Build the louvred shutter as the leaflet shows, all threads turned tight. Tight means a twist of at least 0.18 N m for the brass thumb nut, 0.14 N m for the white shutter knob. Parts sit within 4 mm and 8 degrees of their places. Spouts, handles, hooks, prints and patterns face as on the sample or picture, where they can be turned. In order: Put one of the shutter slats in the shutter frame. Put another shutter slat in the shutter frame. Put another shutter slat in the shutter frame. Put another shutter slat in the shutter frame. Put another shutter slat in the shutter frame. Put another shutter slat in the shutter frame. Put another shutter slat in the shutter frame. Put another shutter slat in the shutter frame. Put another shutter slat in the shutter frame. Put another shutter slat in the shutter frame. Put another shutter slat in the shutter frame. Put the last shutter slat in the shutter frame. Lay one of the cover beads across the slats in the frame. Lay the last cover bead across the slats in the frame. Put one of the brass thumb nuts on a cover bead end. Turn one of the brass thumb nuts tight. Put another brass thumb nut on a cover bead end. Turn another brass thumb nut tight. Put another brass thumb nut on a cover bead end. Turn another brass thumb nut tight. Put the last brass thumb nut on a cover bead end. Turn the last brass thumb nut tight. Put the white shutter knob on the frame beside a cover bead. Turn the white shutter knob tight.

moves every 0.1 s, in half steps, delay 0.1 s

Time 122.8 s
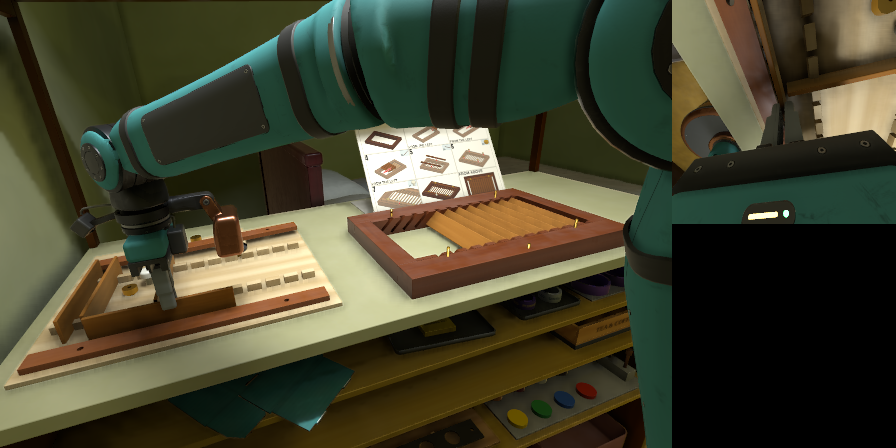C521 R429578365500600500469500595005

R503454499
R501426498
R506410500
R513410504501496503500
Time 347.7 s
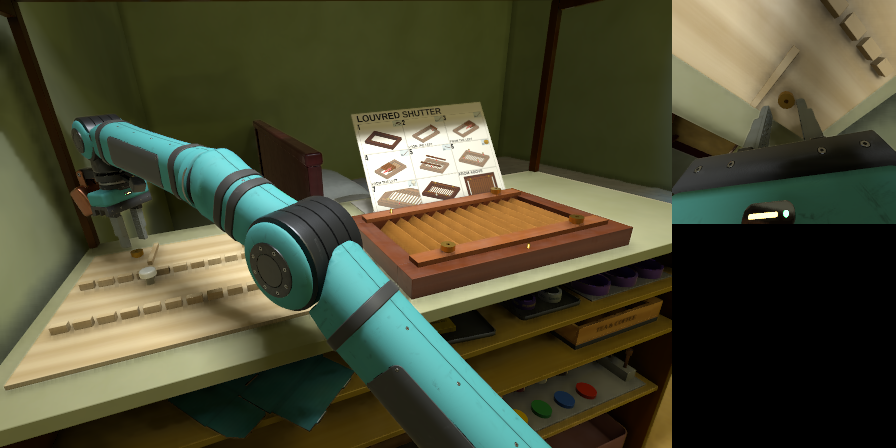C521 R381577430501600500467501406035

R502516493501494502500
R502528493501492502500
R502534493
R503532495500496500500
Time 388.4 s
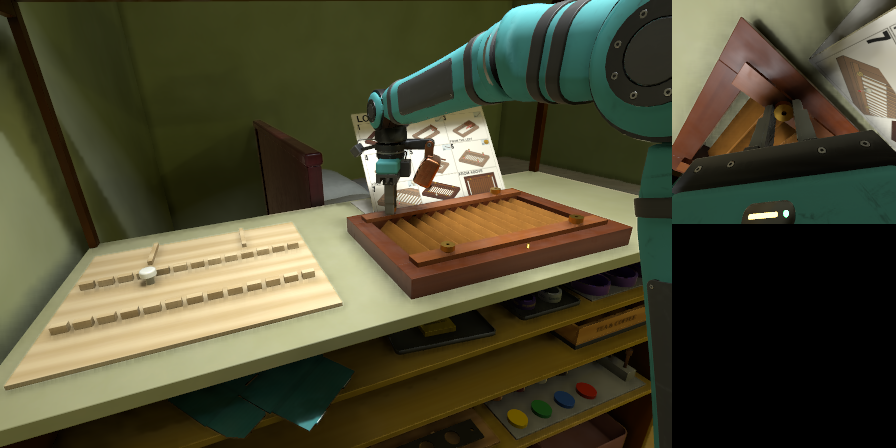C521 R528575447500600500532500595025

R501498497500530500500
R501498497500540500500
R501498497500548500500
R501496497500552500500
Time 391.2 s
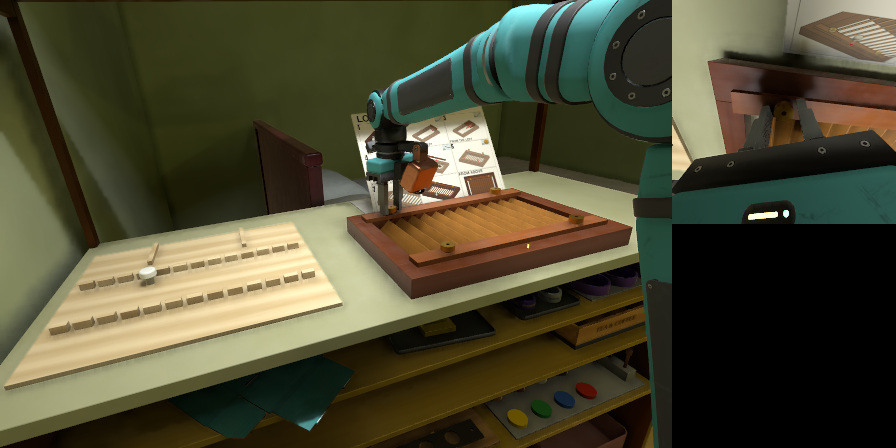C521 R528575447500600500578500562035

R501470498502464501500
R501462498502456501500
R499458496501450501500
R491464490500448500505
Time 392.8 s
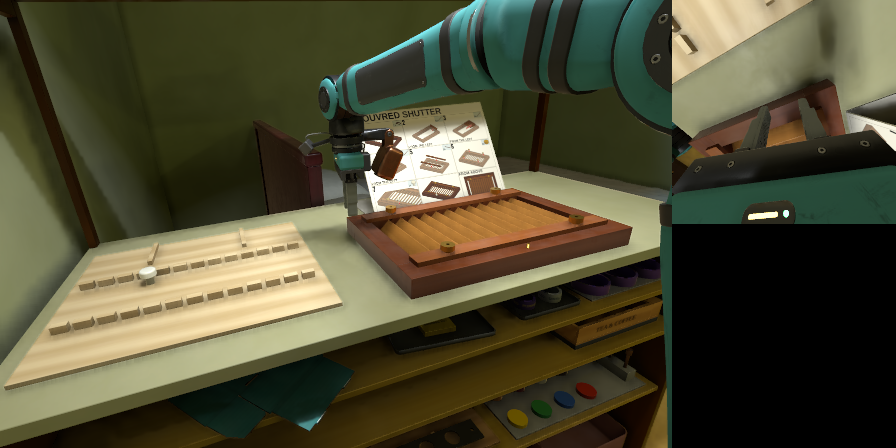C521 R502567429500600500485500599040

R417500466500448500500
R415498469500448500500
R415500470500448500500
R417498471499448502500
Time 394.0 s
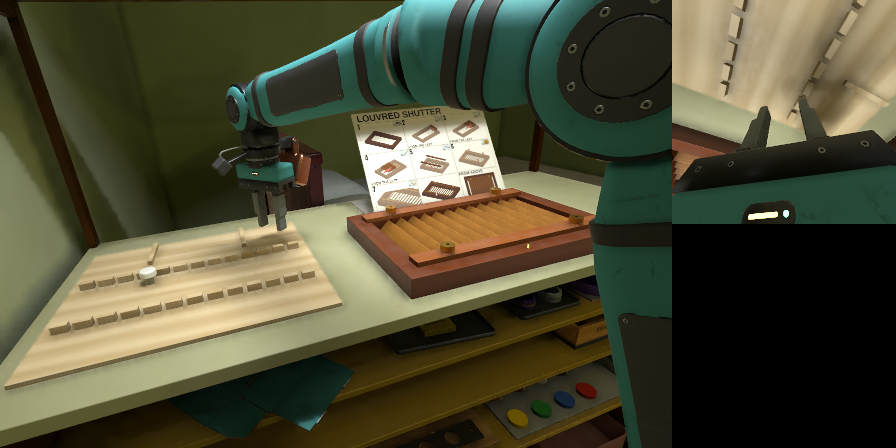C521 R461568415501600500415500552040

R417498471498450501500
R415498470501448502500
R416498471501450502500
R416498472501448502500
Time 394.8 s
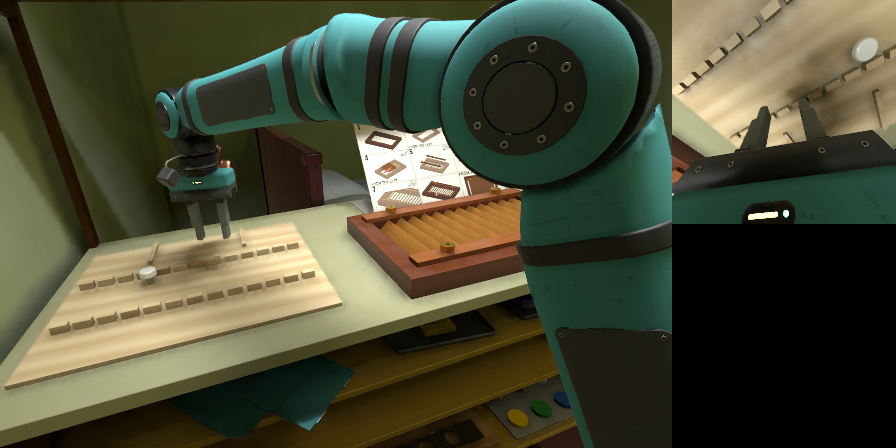C521 R433568406501600500400501498040

R418498471500450502500
R417498471500450502500
R418498473500448500500
R422500474500448500500
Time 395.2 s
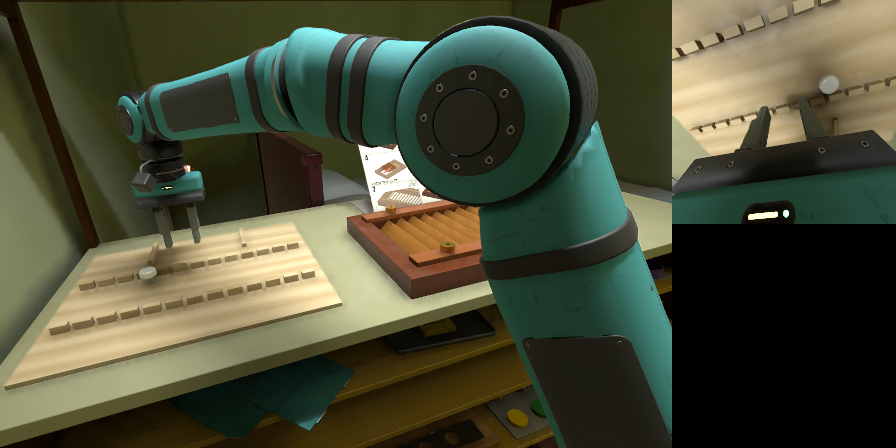C521 R420568402500600500405500470040

R430504477500448500500
R440506478499448502500
R450510483499448502500
R462514486499448502500
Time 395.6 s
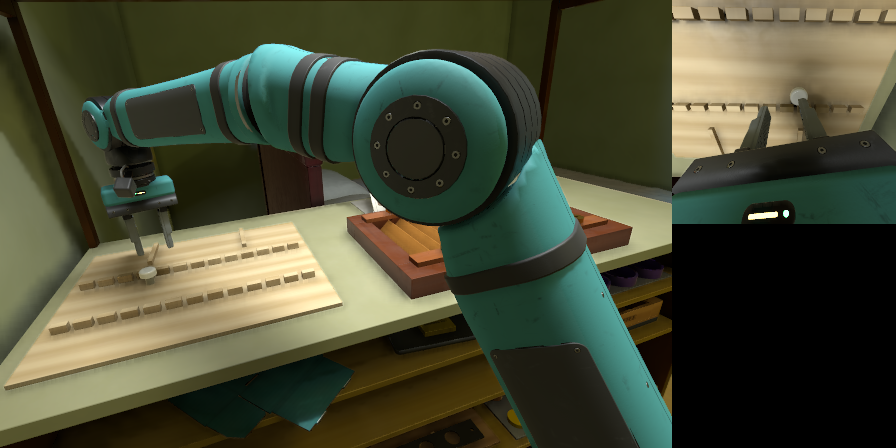C521 R408569399500600500417500444040

R473518490500448500500
R485518493500454500500
R496514496500462500500
R500508497501472501500
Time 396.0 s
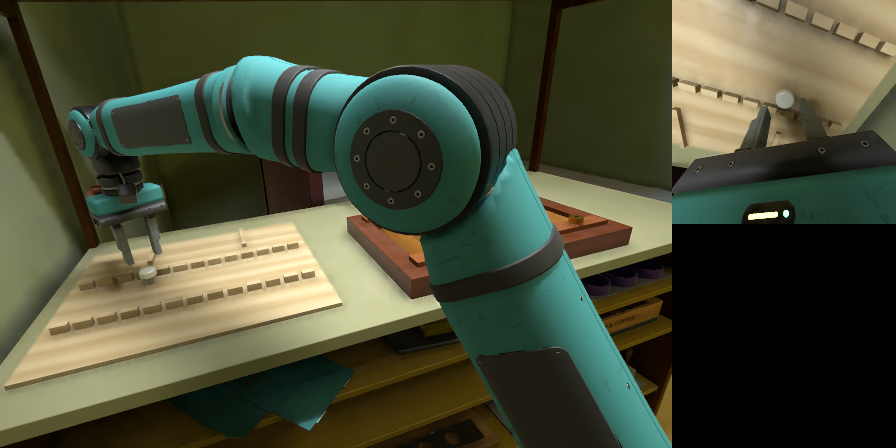C521 R403573397500600500436500423040

hold
hold
hold
hold
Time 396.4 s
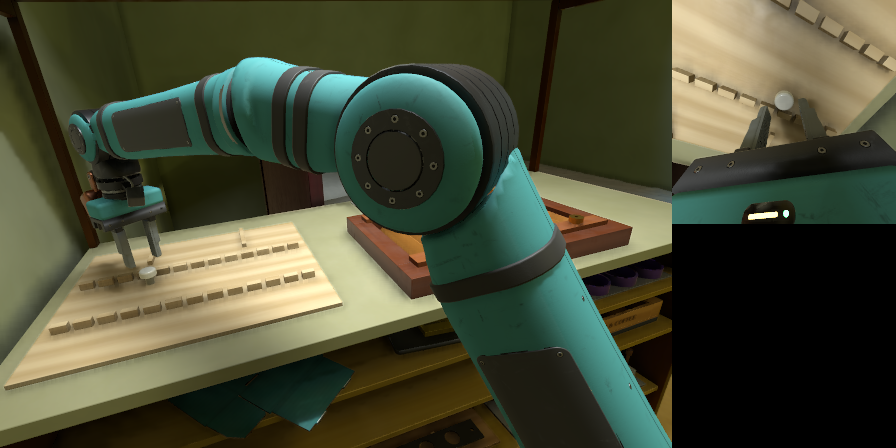C521 R403574397500600501443500418040

hold
hold
hold
R504496499
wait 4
R501506497
R501516497
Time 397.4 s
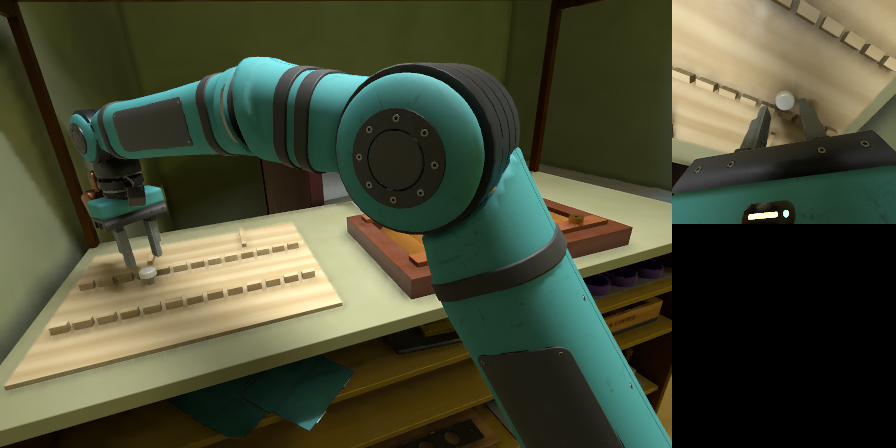C521 R404574398500600501443500418040

R501530497
R501536497
R502534499
R502526499
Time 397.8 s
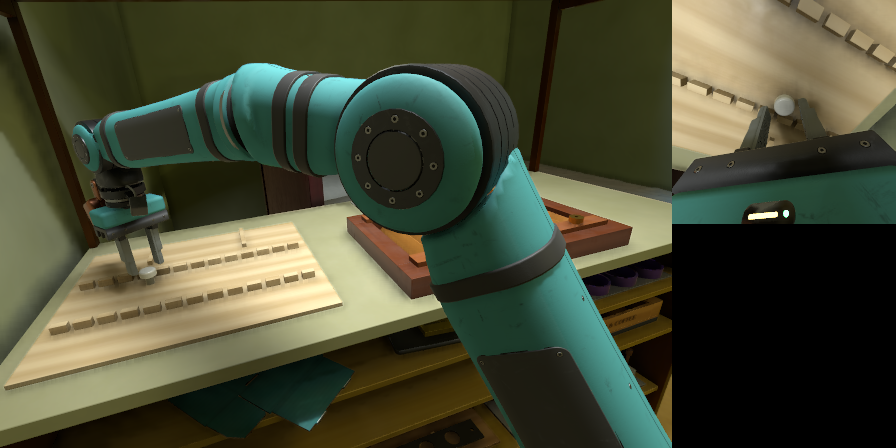C521 R403578397500600501443500418040

R503514498
hold
hold
hold
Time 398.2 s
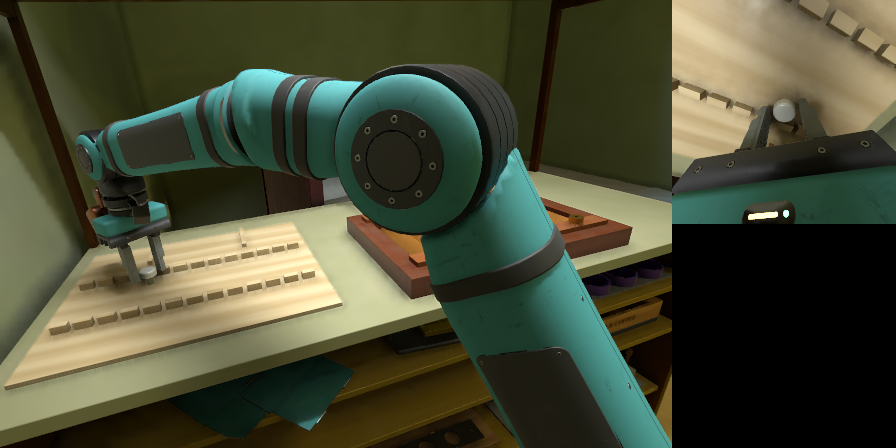C521 R404581397500600501443500418040

R502496499499500498460
hold
hold
hold
hold
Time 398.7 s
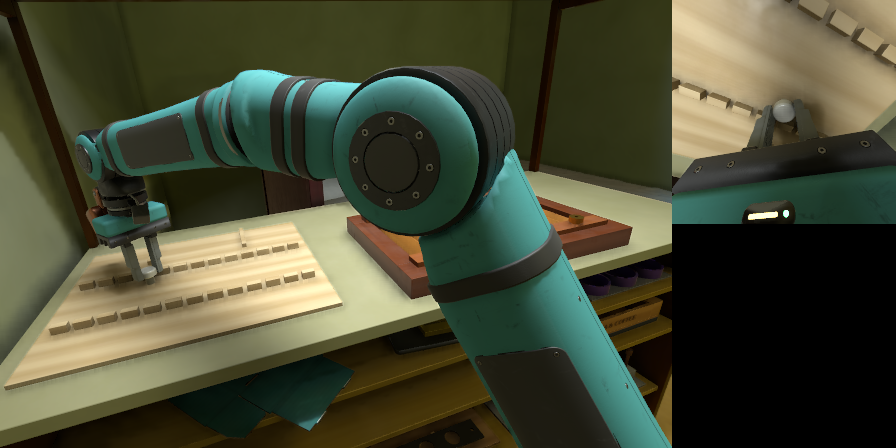C521 R403581397501600500443500418028

hold
R501496497
R501484497
R502468499
R503440498
R509416499
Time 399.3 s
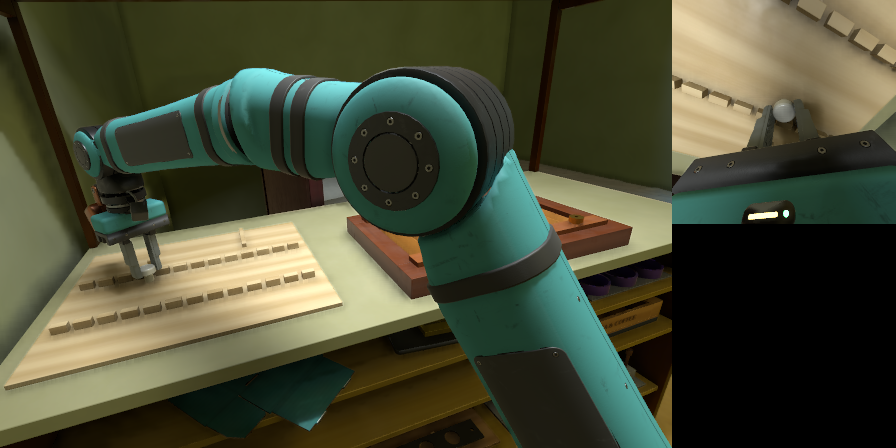C521 R403579397501600500443500418028

R526410499501494502500
R552418498501488502500
R590444497500480500500
R619466496500474500500
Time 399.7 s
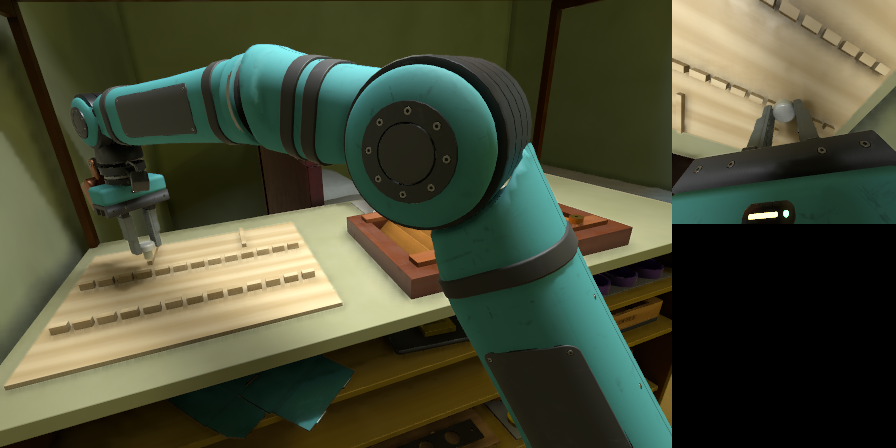C521 R408566397500600500446500416028

R639484497500470500500
R648492497500468500500
R650494495500466500500
R650496496500466500500
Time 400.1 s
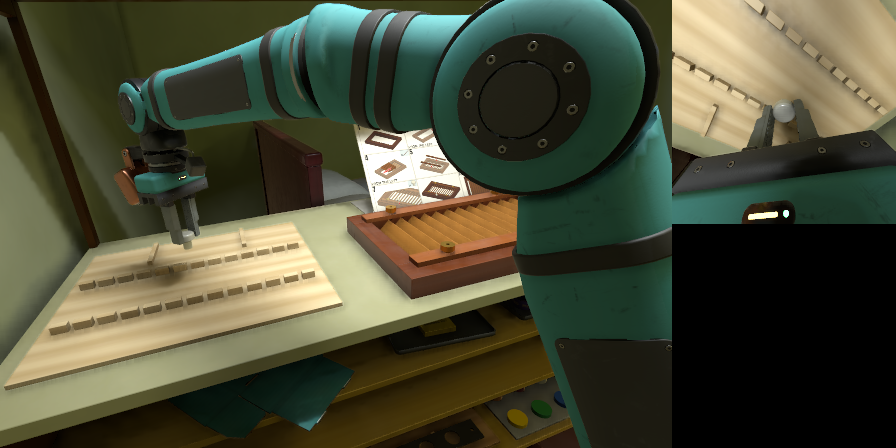C521 R429564397500600500461500408028

R651496496500466500500
R651496497499468498500
R651496496499468498500
R649496497500466498500
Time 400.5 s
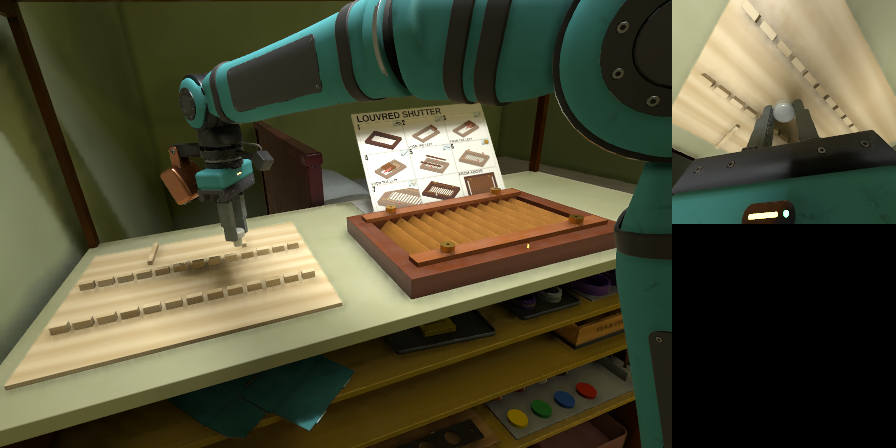C521 R453564397500600500479500402028

R650496495500466500500
R651496496500466500500
R650496495500468500500
R650496496500468498500
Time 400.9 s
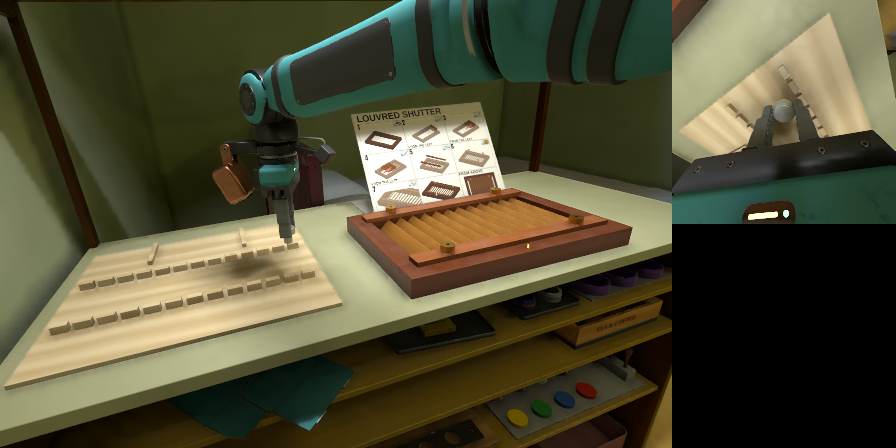C521 R476564396499600499497499400028

R650496497502466498500
R650496496502466498500
R651494497500466500500
R652494496500466500500
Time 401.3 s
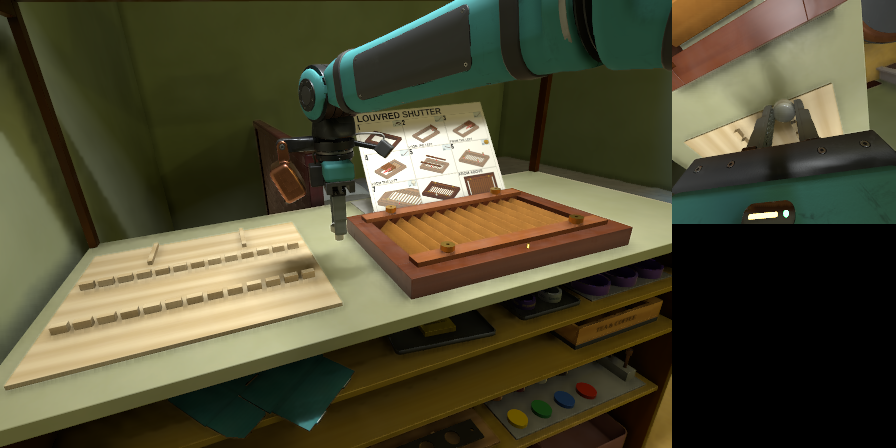C521 R500564396500600500516500401028

R651496497500468498500
R651496496500468498500
R651496497501468498500
R651496497501466498500
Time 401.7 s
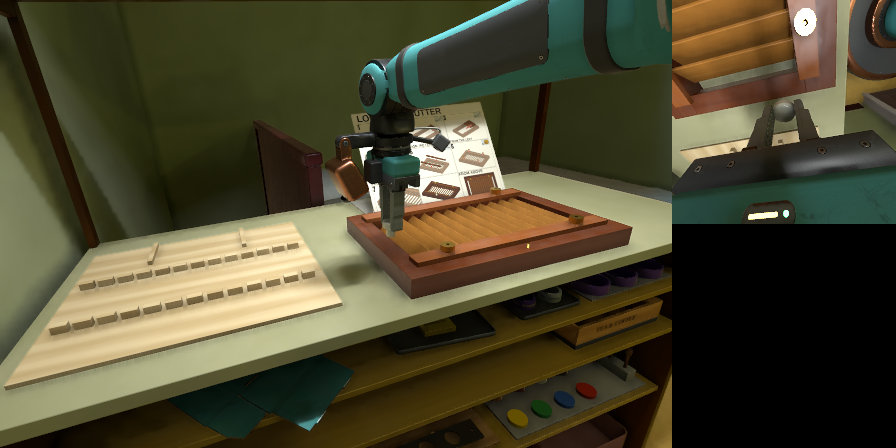C521 R524563396499600500533500406028

R651496497501466498500
R651496498501466498500
R651496497501466498500
R651496497499468497500
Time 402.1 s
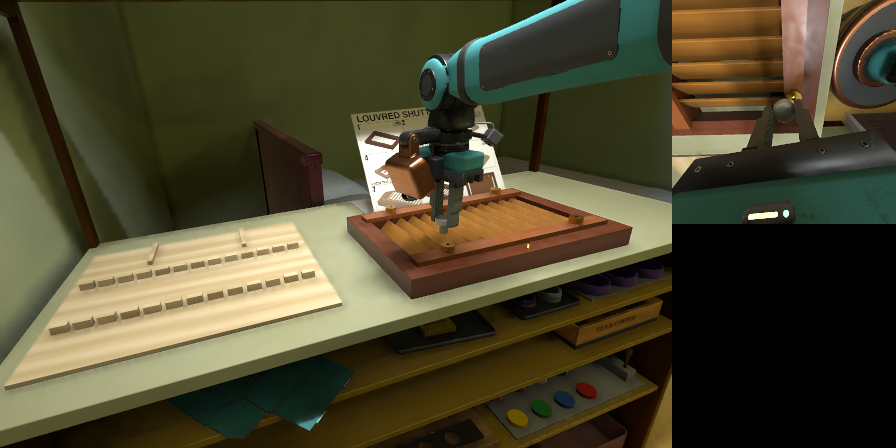C521 R547563396499600500551501414028

R648496497499468497500
R642496498499468497500
R628500499501466498500
R611506498501466498500
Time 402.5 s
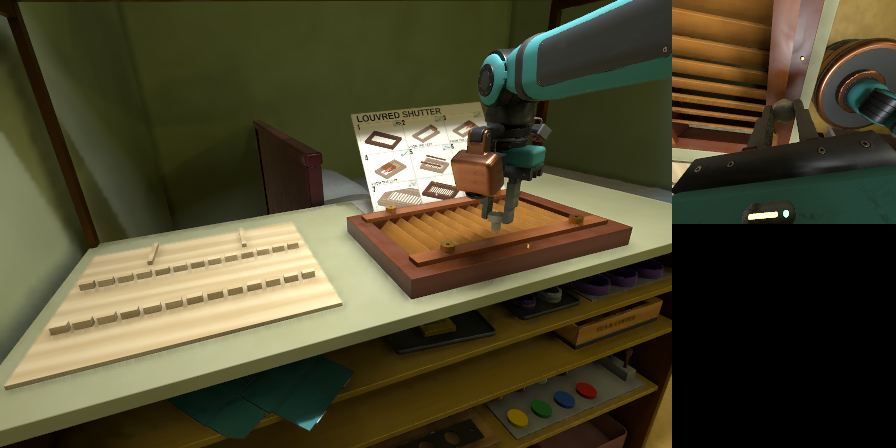C521 R570563395499600500565500424028

R581520498501466499500
R552530499500468497500
R527534500499472499500
R511528501499478498500
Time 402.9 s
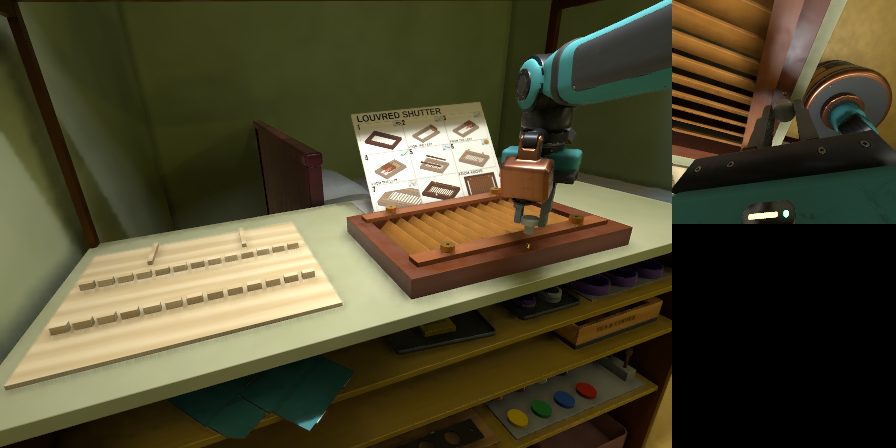C521 R583566395500600500578500438028

R503518500
hold
hold
hold
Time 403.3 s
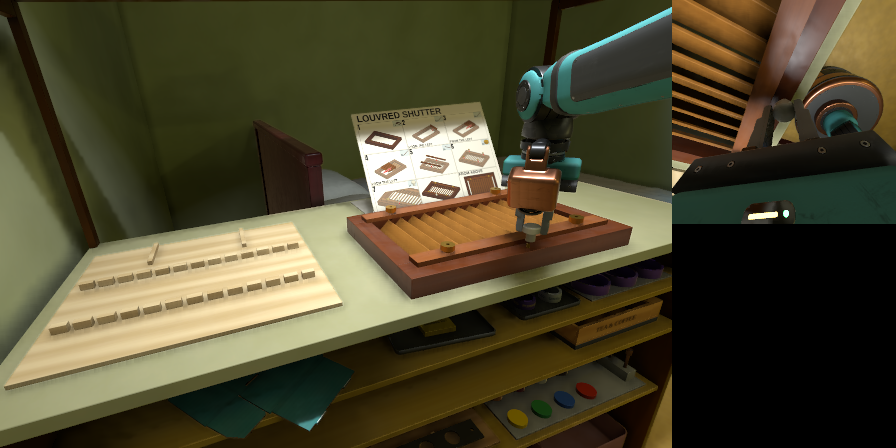C521 R584570395500600500583500444028

hold
hold
R499498498
R498498497
hold
hold
R499498498
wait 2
R500500500
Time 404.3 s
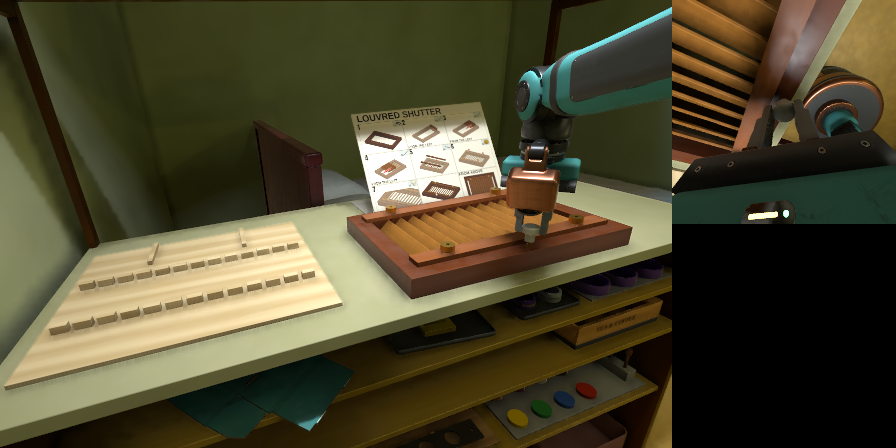C521 R583570395500600500583500444028

R501504502
R501508502
R500510500
R500510500
R501510497
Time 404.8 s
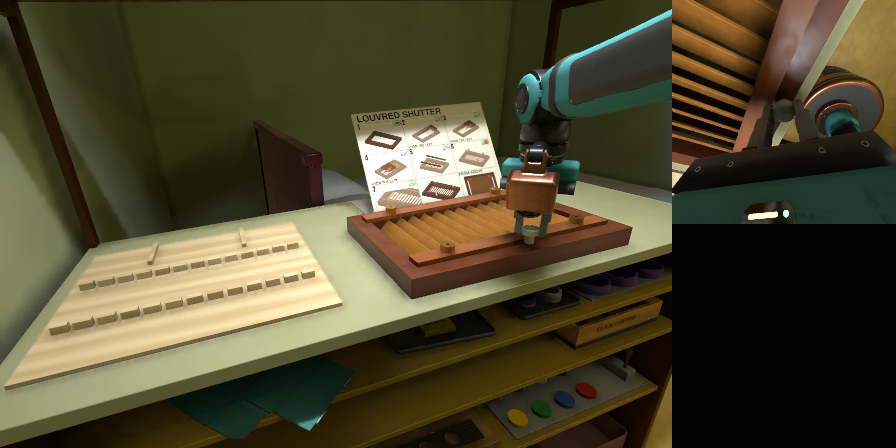C521 R584571396500600499583500444028

R501508497
R501504497
hold
hold
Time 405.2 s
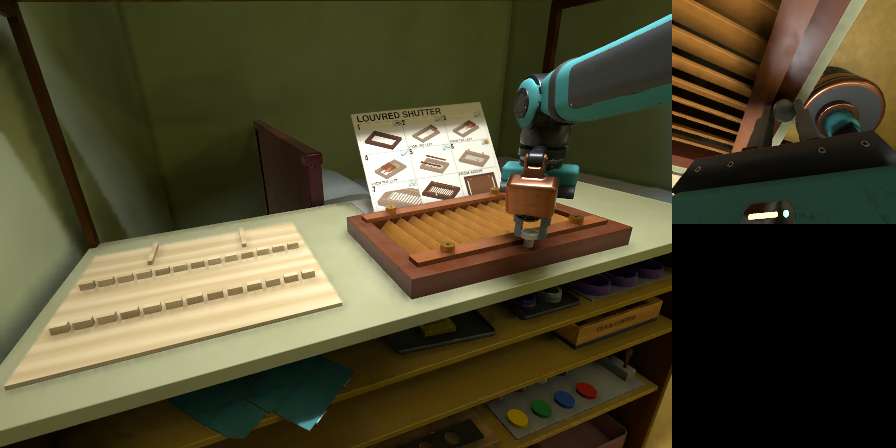C521 R584572396500600500583500444028

R501500497500544500505
R501500497500592500500
R500500497500632500500
R500500497500648500500
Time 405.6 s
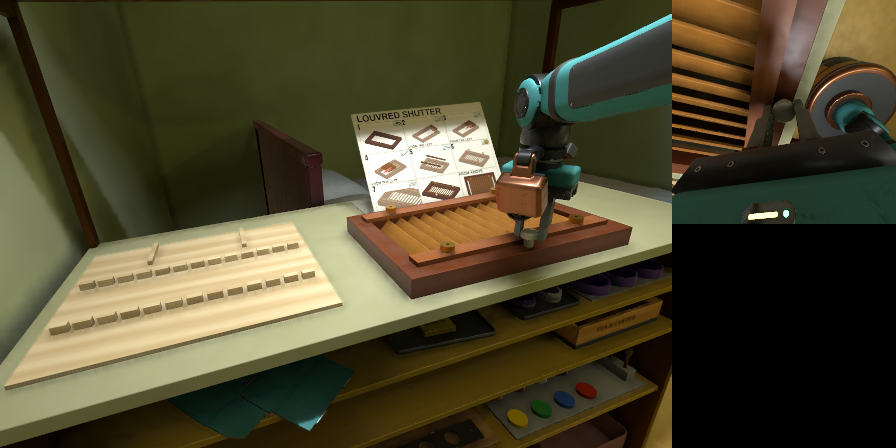C521 R584572396500600500565500424028

R500500497500650500500
R499500497500652500500
R500500498500652500500
R500500498500652500500
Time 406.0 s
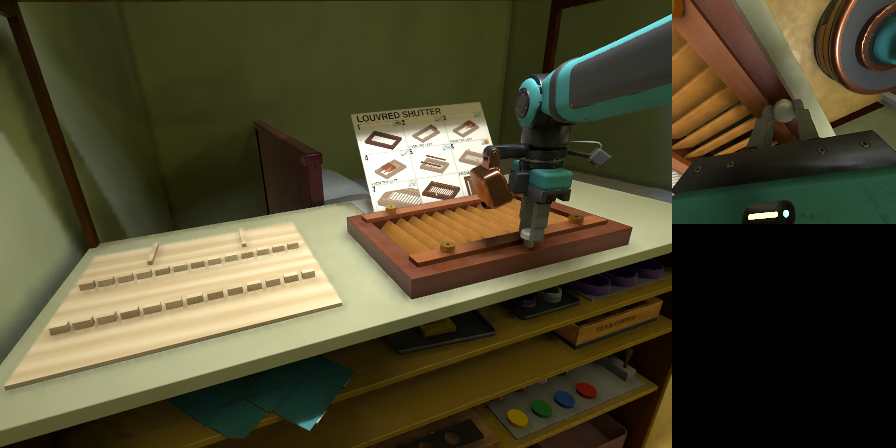C521 R584572395500600500488500401028

R500500498500652500500
R499500498502652499500
R499500498502652499500
R498500499501650498500
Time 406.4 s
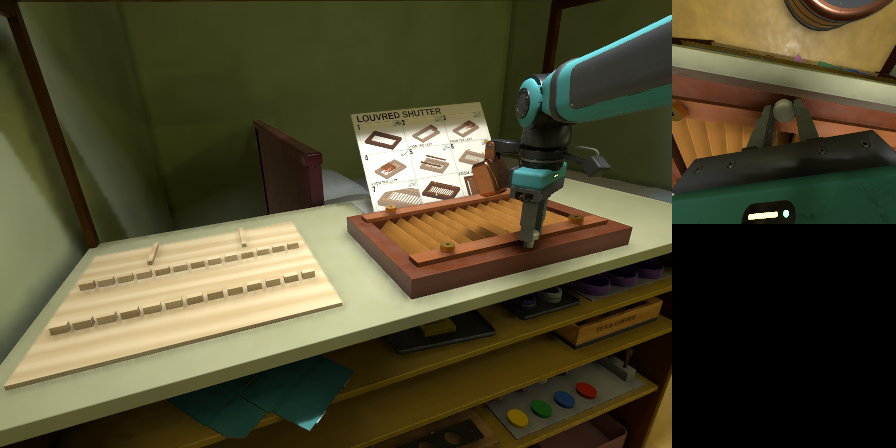C521 R584573395500600500418499442028

R498500499501650498500
R498500499501650498500
R500500500500652498500
R500500500500652498500
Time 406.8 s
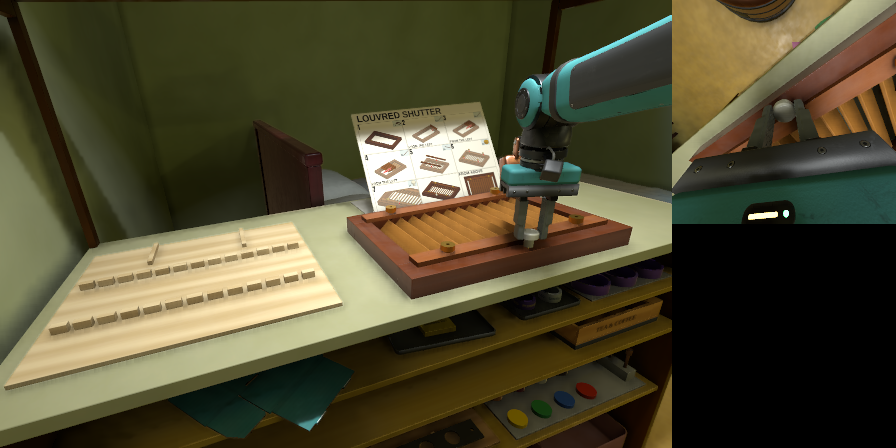C521 R583573395500600500402500521028

R500500500500652500500
R500500500500652500500
R500500500499652499500
R500500500498652499500
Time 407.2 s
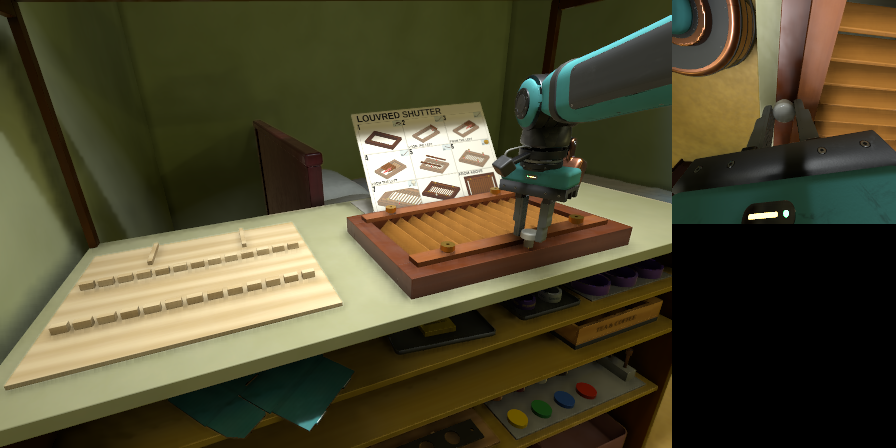C521 R583573395499600500450500587028

R500500500499652497500
R502500500500652498500
R502500500500652500500
R502500500500652500500
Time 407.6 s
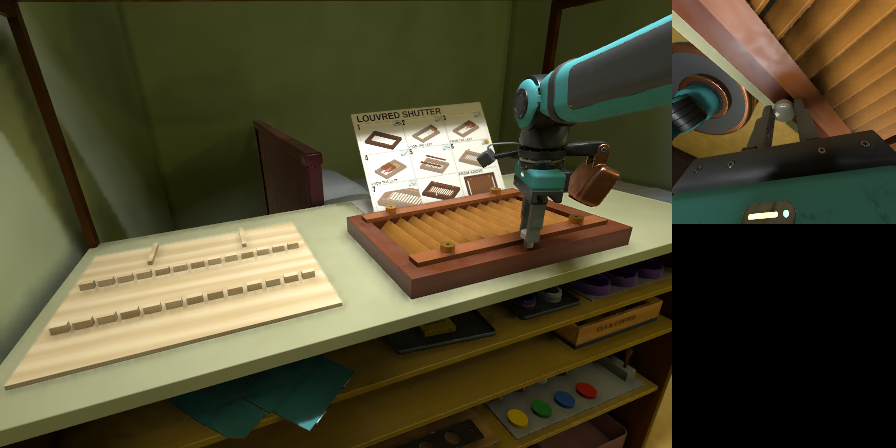C521 R583573396500600500531500595028

R502500499500652500500
R502500499500636500500
R501500499500560500500
R501500498500470500512
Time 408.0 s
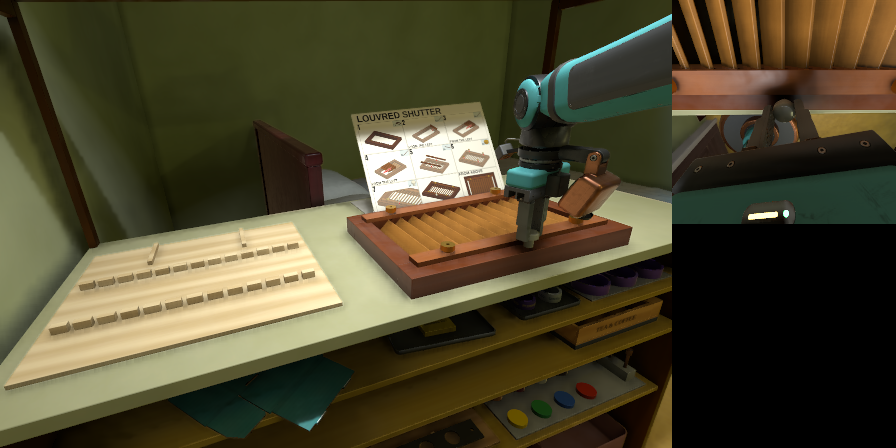C521 R583573396500600500590500544028

R501500498500398500500
R501500498500364500500
R500498497500356500500
R500498497500354500500
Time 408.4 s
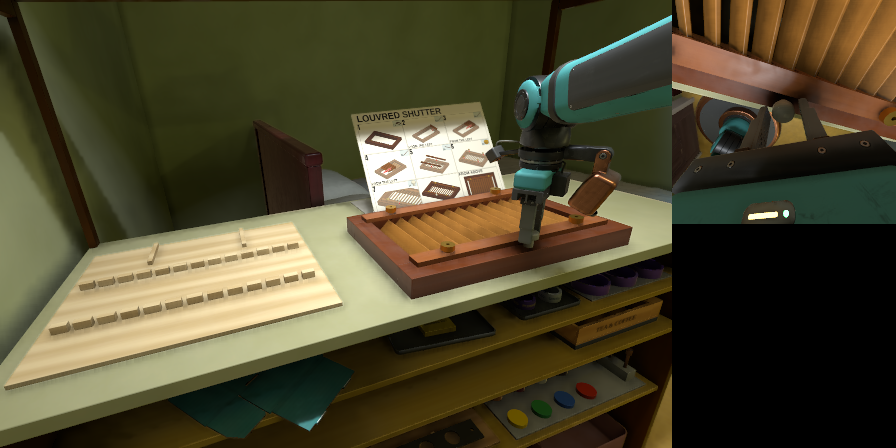C521 R583573396500600500560500580040

R501498497500354500500
R499498498500352500500
R500498498500352500500
R500498498502352500500
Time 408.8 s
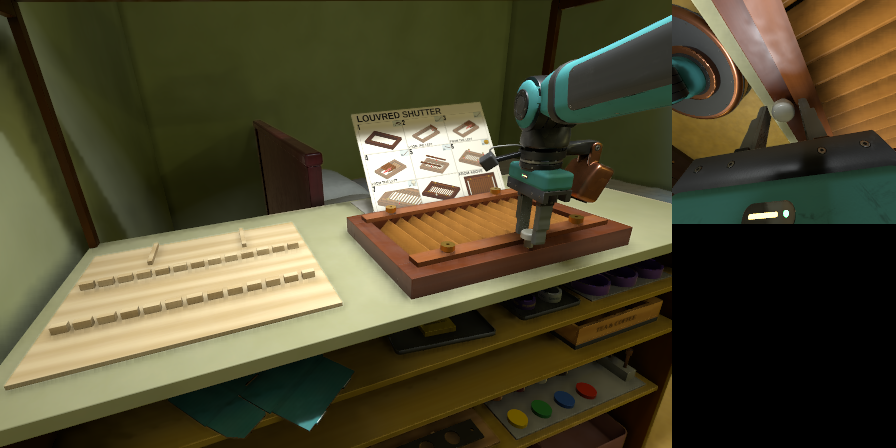C521 R583573396500600499483501599040

R501498498502354501500
R501498498502354501500
R500498497500354500500
R500498497500352500500
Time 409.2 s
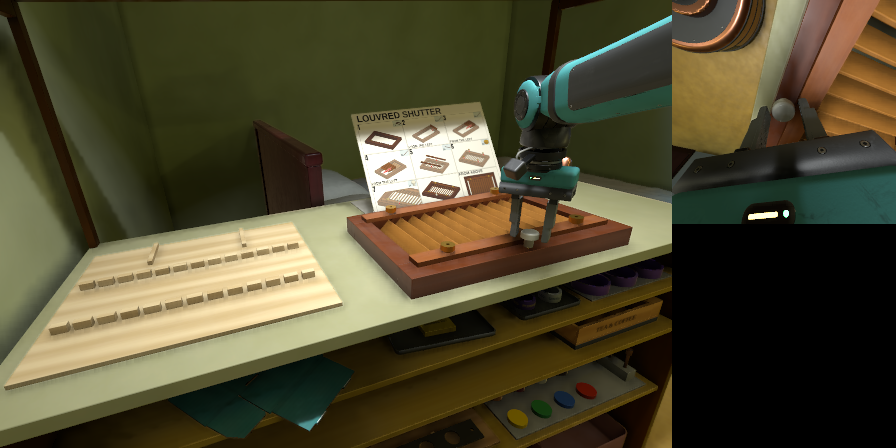C521 R584573396500600500417500556040

R499498498500352500500
R499496498500354500500
R500498498500354500500
R500498498500354500500
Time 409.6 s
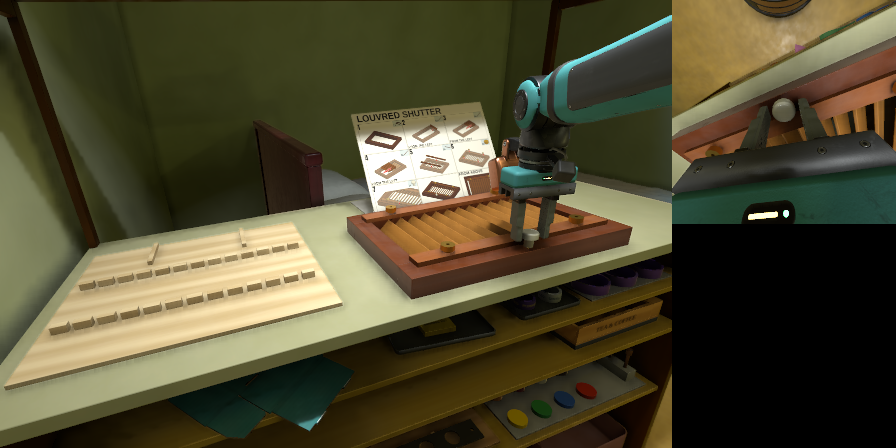C521 R583573396500600500402500478040

R501498498499352502500
R501498498499352502500
R500498497499354502500
R500498497500354500500
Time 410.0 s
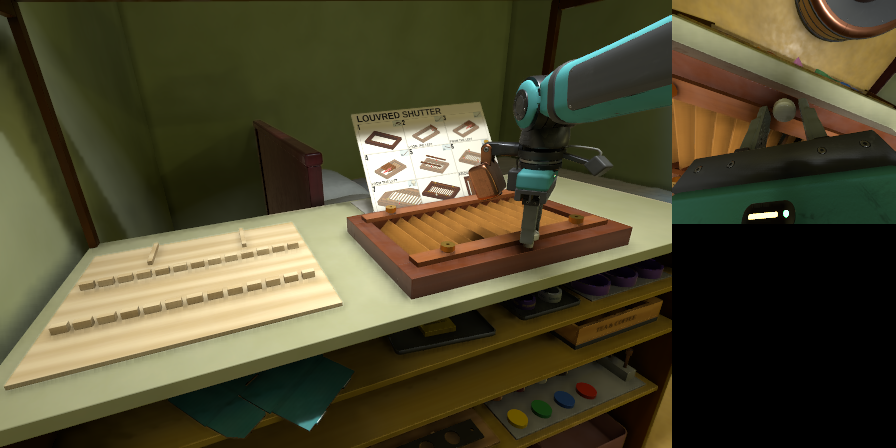C521 R583573396500600500448500414040

R499498498500354500500
R500498498500354500500
R500498498500354500500
R500498498500352500500
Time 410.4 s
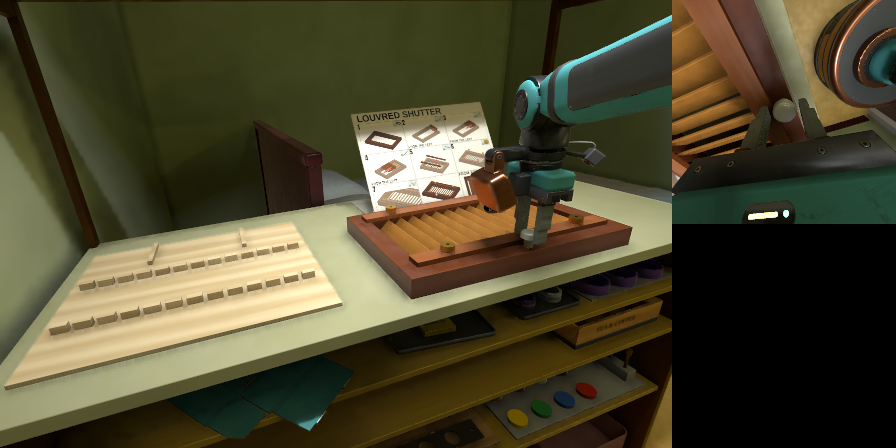C521 R583573396500600500526500403040

R501498498500352500500
R501498498500360500500
R499498499500398500500
hold
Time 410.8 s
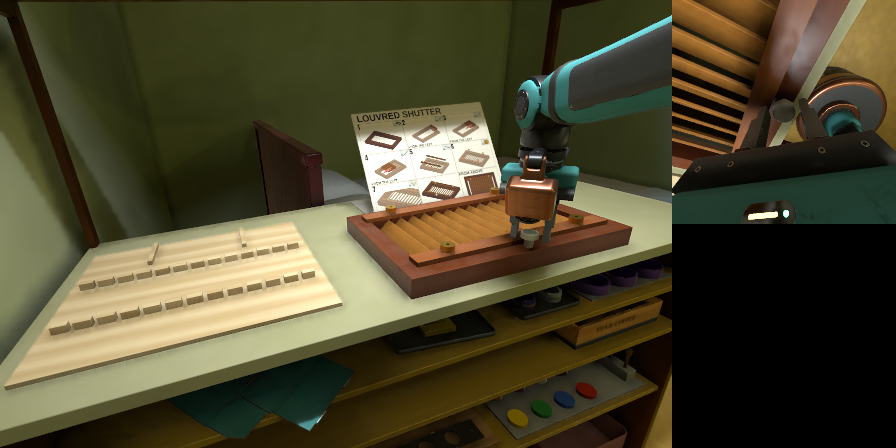C521 R584573396500600500587500451040

R499498498500478500500
hold
hold
hold
